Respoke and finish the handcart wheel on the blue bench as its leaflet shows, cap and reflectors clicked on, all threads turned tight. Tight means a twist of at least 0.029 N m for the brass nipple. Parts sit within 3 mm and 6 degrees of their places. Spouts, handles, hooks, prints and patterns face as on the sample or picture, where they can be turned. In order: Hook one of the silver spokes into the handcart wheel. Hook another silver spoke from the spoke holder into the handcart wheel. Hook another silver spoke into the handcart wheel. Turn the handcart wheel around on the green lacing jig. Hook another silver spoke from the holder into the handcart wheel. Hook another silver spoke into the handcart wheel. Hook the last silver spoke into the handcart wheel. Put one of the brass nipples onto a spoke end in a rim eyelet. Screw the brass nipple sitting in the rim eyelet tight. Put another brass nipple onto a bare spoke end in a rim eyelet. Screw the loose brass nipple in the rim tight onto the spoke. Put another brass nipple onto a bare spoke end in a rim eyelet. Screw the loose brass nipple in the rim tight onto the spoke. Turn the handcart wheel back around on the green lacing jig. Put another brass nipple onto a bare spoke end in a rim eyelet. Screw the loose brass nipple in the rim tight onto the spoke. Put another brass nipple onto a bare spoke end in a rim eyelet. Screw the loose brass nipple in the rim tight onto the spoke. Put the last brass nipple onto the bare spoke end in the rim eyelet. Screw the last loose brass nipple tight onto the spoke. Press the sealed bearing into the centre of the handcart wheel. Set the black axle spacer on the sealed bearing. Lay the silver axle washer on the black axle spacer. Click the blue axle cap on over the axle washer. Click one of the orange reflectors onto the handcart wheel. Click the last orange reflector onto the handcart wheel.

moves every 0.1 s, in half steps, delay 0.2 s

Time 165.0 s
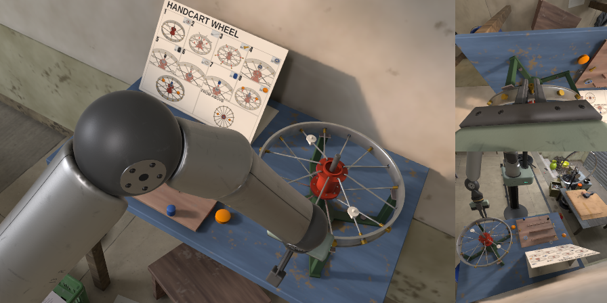C549 R559706367520590540411500545011e489587322

R504498508
R504498508
R503498505
hold
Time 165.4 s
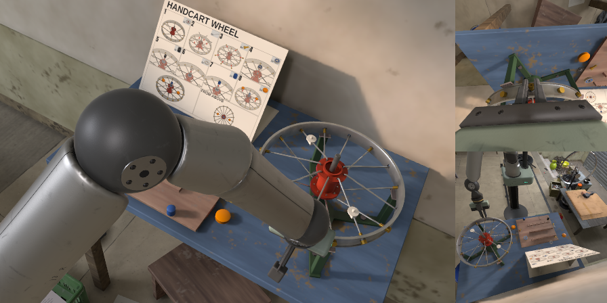C549 R560705369520589540411500545011e489588323

hold
R500500503500500500510
R500500503500500500509
hold
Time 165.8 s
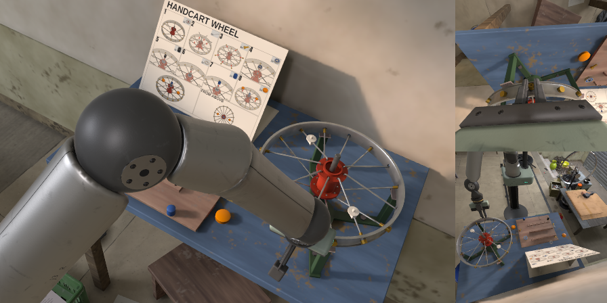C549 R560705369520590540411500545011e489588323

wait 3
R498498496500502500500
R495496491502506501500
R493498484509520505500
R492498478514534509500
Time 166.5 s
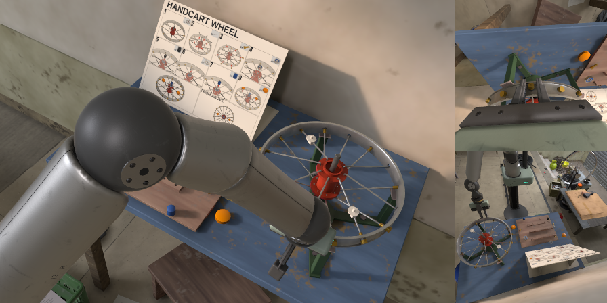C549 R560705369520590540411500546020e489588323

R493498476518546510500
R494500482522550508500
R497502487522542505500e514492452
R499502494519530502500e517498454
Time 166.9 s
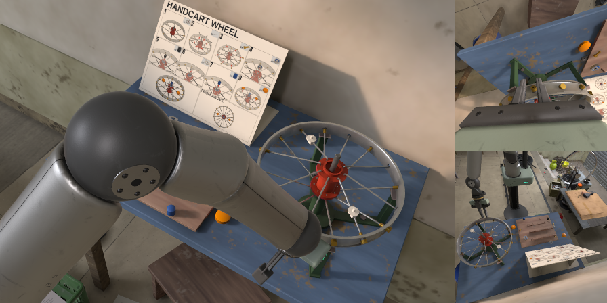C549 R558704365525587543425490565020e488585318

R498502499517524501500e508500478
R500502497520524498500
R501500498524526496500
R504500498533528494500
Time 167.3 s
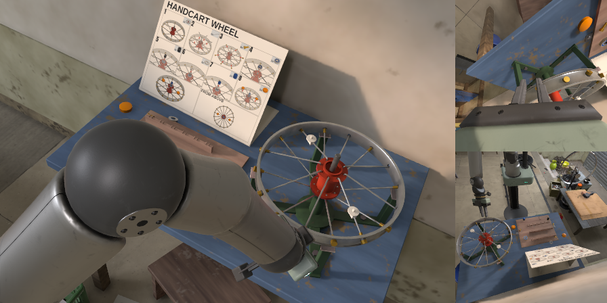C549 R557705363535581547444477580020e491584309

R506500499543528491500
R506498499552526491500
R506498499556520492500
R503496500559510491500
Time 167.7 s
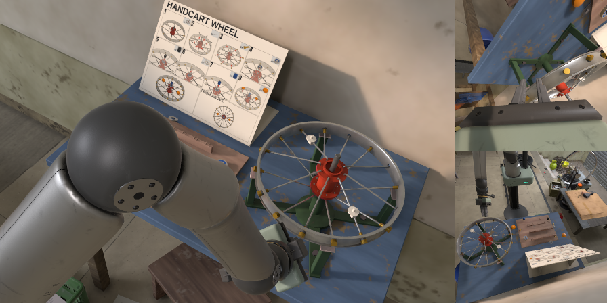C549 R558705363549566557460459582020e490586316

R499496504559498491500e577566470
R501494508555488493500
R501494511552480493500
R497494513542480493500
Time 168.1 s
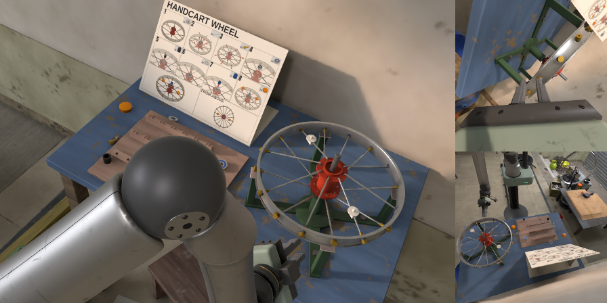C549 R558704363558533574462430561020e503597314

R500496513531482494500
R501498514520488498500
R503500513511492499500
R502498510
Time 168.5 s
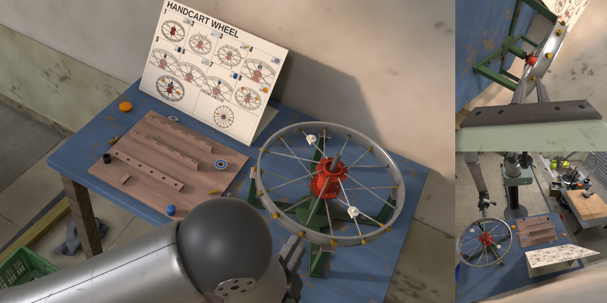C549 R558703366548505588452418531020e515611308

hold
hold
R502500501
R502500504
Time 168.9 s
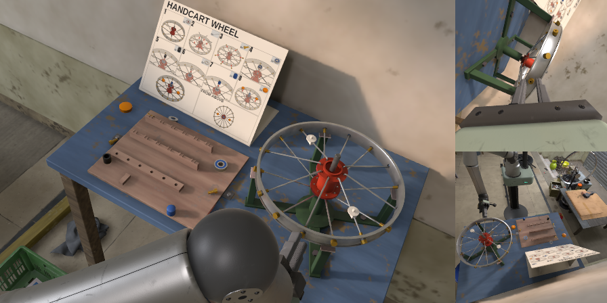C549 R559703368545500589450417525020e516614308

R504502508
R504502508
R504500508500502500500
R502498507
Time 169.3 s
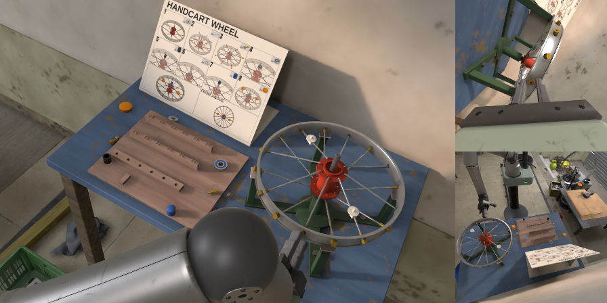C549 R560703369545500589450417525020e516615309

hold
hold
R500500500500500500489
hold
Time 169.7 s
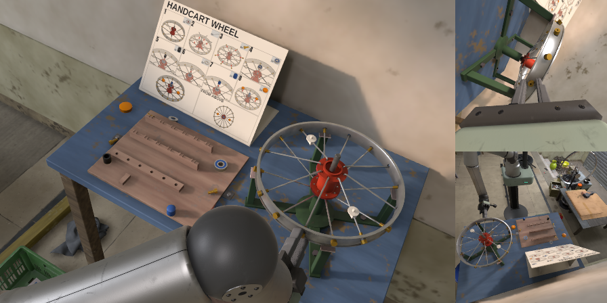C549 R560703370546500589450417525020e516615309

hold
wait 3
R500500500509500520500
R500500500521500543500
R500500500532500565500
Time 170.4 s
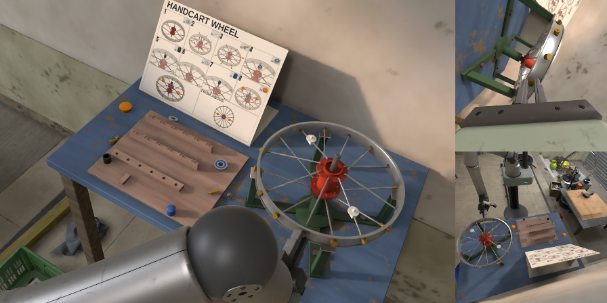C549 R560703370546500589450417525012e516615309

R500500500538500583500
R500502500541500588500
R500502500543502590500
R502502501542502591500e509508451
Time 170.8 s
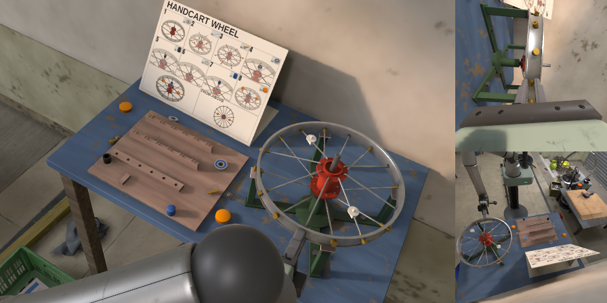C549 R560703370545500589494400503012e518615303

R502502501542500591500
R500502500543500590500
R500502500543500590500
R500502500543500590500
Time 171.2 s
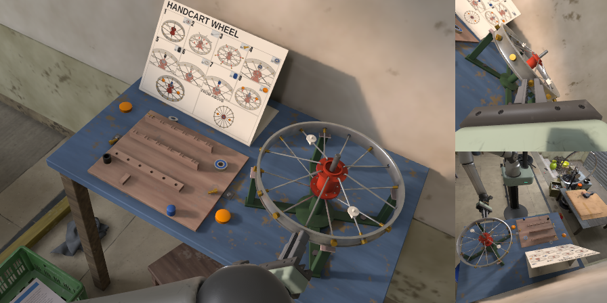C549 R560703370546500589557423471012e520617292

R502502501543500590500
R500502503543500590496
R499502502543500590508
R500502500543500590500e504526451
